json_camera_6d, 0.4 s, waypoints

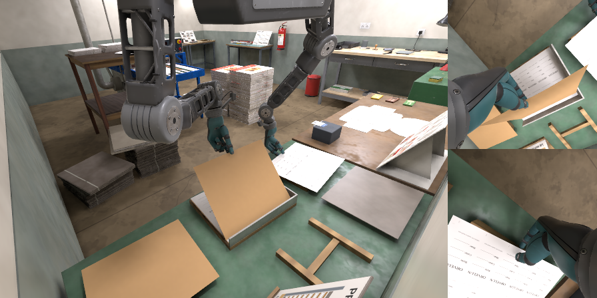R 281 21 1132, 63 75 -20, -31 48 82, 5, tips 15 32 125, 15 61 126, 7 44 74, -10 40 66. L 23 10 821, 49 82 -30, 35 -51 -79, 0, tips 15 -40 126, 17 -53 126, 6 -44 67, -10 -42 59. Base. Camera 1465, -4 -86 -51
{"right": {"position": [0.281, 0.021, 1.132], "rotation": [-0.717, 0.452, -0.531, -0.309, 0.478, 0.822], "gripper": 0.005, "thumb": [0.015, 0.032, 0.125], "index": [0.015, 0.061, 0.126], "middle": [0.007, 0.044, 0.074], "ring": [-0.010, 0.040, 0.066]}, "left": {"position": [0.023, 0.010, 0.821], "rotation": [0.797, -0.281, 0.535, 0.351, -0.506, -0.788], "gripper": 0.000, "thumb": [0.015, -0.040, 0.126], "index": [0.017, -0.053, 0.126], "middle": [0.006, -0.044, 0.067], "ring": [-0.010, -0.042, 0.059]}, "base": [0.000, 0.000, 0.000]}

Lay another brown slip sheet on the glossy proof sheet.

{"right": {"position": [0.281, 0.021, 1.132], "rotation": [-0.717, 0.451, -0.531, -0.308, 0.479, 0.822], "gripper": 0.006, "thumb": [0.015, 0.032, 0.125], "index": [0.015, 0.061, 0.126], "middle": [0.007, 0.044, 0.074], "ring": [-0.010, 0.040, 0.066]}, "left": {"position": [-0.006, 0.075, 0.911], "rotation": [0.795, -0.283, 0.536, 0.353, -0.502, -0.789], "gripper": 0.000, "thumb": [0.015, -0.049, 0.123], "index": [0.018, -0.045, 0.123], "middle": [0.006, -0.044, 0.067], "ring": [-0.010, -0.042, 0.059]}, "base": [0.000, 0.000, 0.000]}
